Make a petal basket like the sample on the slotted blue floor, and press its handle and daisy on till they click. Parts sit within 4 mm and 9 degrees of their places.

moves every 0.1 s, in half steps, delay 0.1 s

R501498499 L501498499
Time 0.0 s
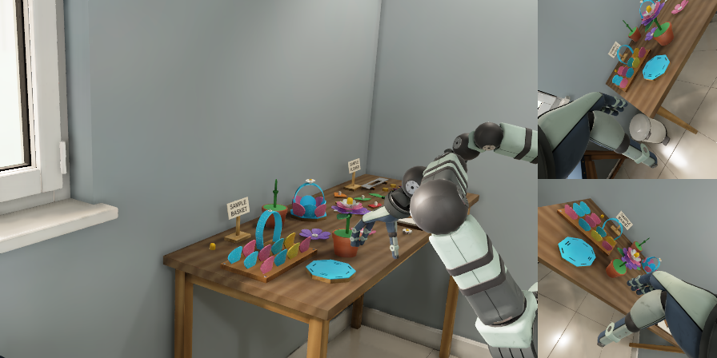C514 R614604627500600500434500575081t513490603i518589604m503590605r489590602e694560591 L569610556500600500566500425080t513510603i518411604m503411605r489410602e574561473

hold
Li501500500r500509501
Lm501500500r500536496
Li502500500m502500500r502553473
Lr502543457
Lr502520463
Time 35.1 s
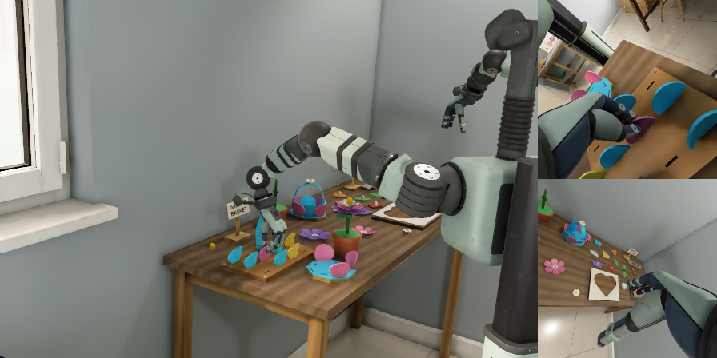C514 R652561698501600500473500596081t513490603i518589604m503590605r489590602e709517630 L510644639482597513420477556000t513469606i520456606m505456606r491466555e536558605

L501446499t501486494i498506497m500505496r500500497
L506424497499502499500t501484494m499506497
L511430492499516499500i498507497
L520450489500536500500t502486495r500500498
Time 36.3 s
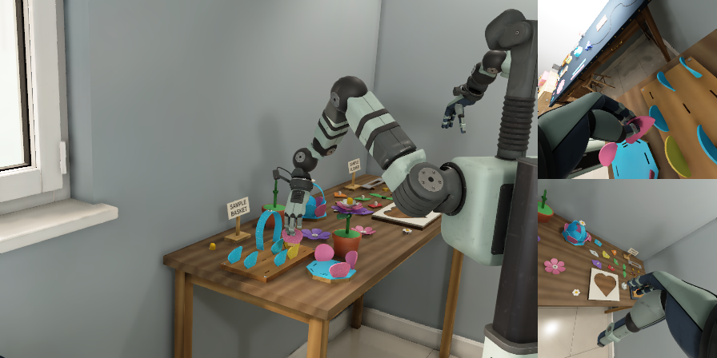C514 R652561698501600500473500596081t513490603i518589604m503590605r489590602e709517630 L527628630507598518535481592000t513467604i519456605m505456605r491466549e553529602

L547500477499604501500
L546502478499598501500
L536510482500580500500r500499499
L526522486500558500500
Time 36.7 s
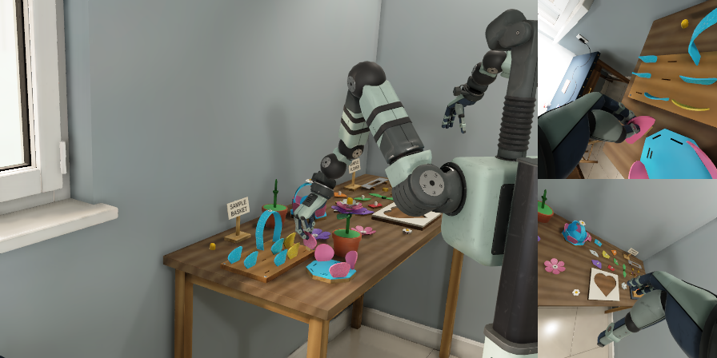C514 R652561698500600500473500596081t513490603i518589604m503590605r489590602e709517630 L536629625516598508588482544000t513467604i519456605m505456605r491465547e562520597

L514538492500532500500
L504550496500512500500
L499544499
L500528500
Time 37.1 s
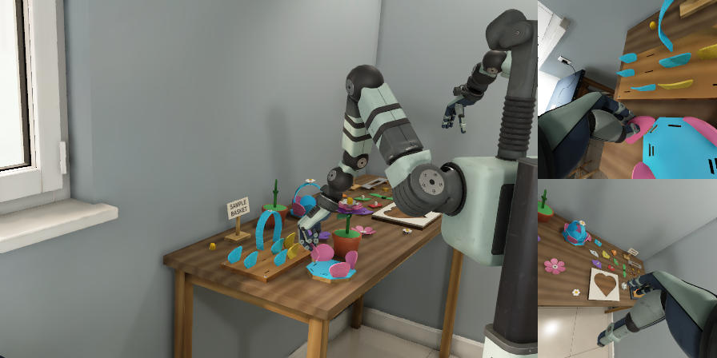C514 R652561698501600500473500596081t513490603i518589604m503590605r489590602e709517630 L539638624517598504595482525000t513467604i519456605m505456605r491464547e561524602

L501512499
hold
hold
hold
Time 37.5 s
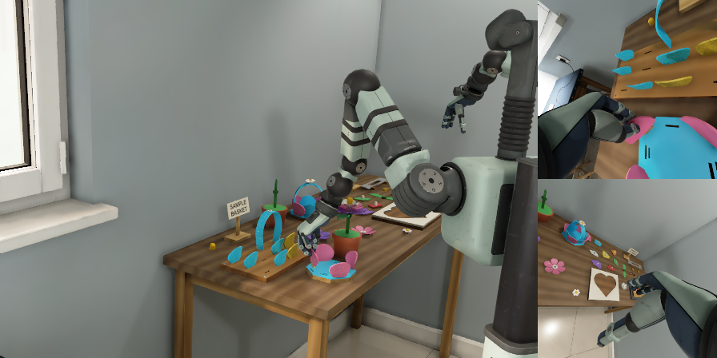C514 R652561697500600500473500596081t513490603i518589604m503590605r489590602e709517630 L539640624517598505595482525000t513467604i519456605m505456605r491464547e561525603

hold
hold
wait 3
L499500499500500503500
L499504499500502506500
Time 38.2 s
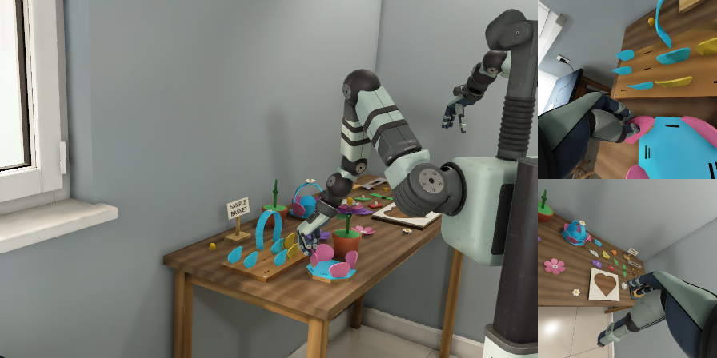C514 R652561698500600500473500596081t513490603i518589604m503590605r489590602e709517630 L539640624517598505595482525000t513467604i519456605m505456605r491464547e561525603

L499506499
L500510497
L500512497
L501514499
